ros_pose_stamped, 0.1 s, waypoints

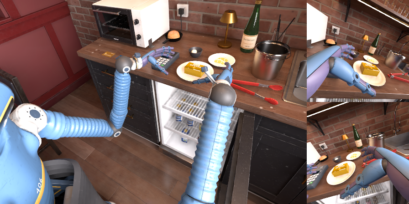R 873 257 1026, -21 87 -45, 95 29 12, 116, tips 15 -27 139, 26 143 127, 5 133 141, -11 112 137. L 749 447 1004, 86 -36 -37, -46 -86 -23, 116, tips 15 27 139, 25 -143 127, 5 -133 141, -11 -112 137. Camera 551 -397 1533, 8 73 -67, 98 -19 -9
right_pose: {position: {x: 0.8734, y: 0.2574, z: 1.0264}, orientation: {x: -0.483, y: -0.702, z: -0.351, w: 0.388}}
right_gripper: {position: 0.1162}
right_thumb: {thumb_x: 0.0150, thumb_y: -0.0271, thumb_z: 0.1386}
right_index: {index_x: 0.0255, index_y: 0.1426, index_z: 0.1273}
right_middle: {middle_x: 0.0055, middle_y: 0.1330, middle_z: 0.1405}
right_ring: {ring_x: -0.0105, ring_y: 0.1115, ring_z: 0.1375}
left_pose: {position: {x: 0.7486, y: 0.4470, z: 1.0036}, orientation: {x: 0.784, y: -0.261, z: 0.561, w: 0.042}}
left_gripper: {position: 0.1162}
left_thumb: {thumb_x: 0.0151, thumb_y: 0.0271, thumb_z: 0.1386}
left_index: {index_x: 0.0252, index_y: -0.1430, index_z: 0.1273}
left_middle: {middle_x: 0.0054, middle_y: -0.1330, middle_z: 0.1405}
left_ring: {ring_x: -0.0105, ring_y: -0.1115, ring_z: 0.1374}

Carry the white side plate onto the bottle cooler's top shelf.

right_pose: {position: {x: 0.8926, y: 0.3082, z: 0.9983}, orientation: {x: -0.433, y: -0.747, z: -0.325, w: 0.386}}
right_thumb: {thumb_x: 0.0150, thumb_y: -0.0270, thumb_z: 0.1387}
right_index: {index_x: 0.0252, index_y: 0.1423, index_z: 0.1272}
right_middle: {middle_x: 0.0055, middle_y: 0.1321, middle_z: 0.1407}
right_ring: {ring_x: -0.0106, ring_y: 0.1115, ring_z: 0.1375}
left_pose: {position: {x: 0.7684, y: 0.4426, z: 0.9960}, orientation: {x: 0.826, y: -0.239, z: 0.508, w: 0.044}}
left_thumb: {thumb_x: 0.0150, thumb_y: 0.0268, thumb_z: 0.1388}
left_index: {index_x: 0.0252, index_y: -0.1428, index_z: 0.1277}
left_middle: {middle_x: 0.0058, middle_y: -0.1321, middle_z: 0.1407}
left_ring: {ring_x: -0.0106, ring_y: -0.1115, ring_z: 0.1375}
